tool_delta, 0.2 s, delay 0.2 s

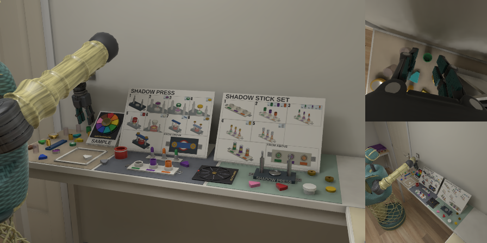R -511 509 1892, 6 97 23, 94 2 -33, 47. Base. Camera 584, 0 27 96, 100 1 0

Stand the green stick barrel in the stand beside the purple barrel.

R502504530 B500500500
